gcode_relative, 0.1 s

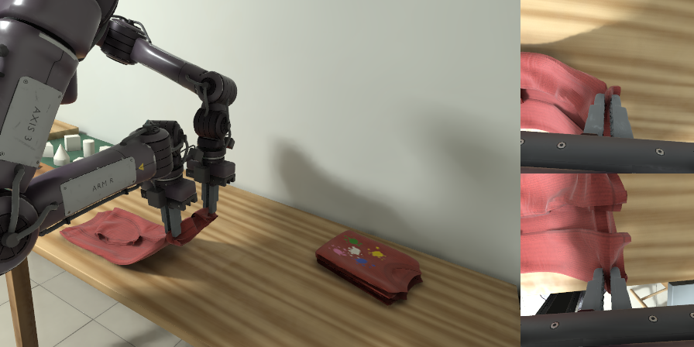R 292 -152 150, 13 -3 -99, 26 -96 6, 8. L 421 -116 151, 1 -6 -100, 26 -96 6, 7. Base. Camera -122 -749 581, 69 62 -37, 69 -71 12

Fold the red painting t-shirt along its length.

T1 G91 G1 X1.0 Y-3.4 Z5.6 A-0.1 B-0.2 C0.0 S6.0
T2 G91 G1 X0.5 Y-3.9 Z5.8 A-0.2 B-0.1 C0.0 S5.7
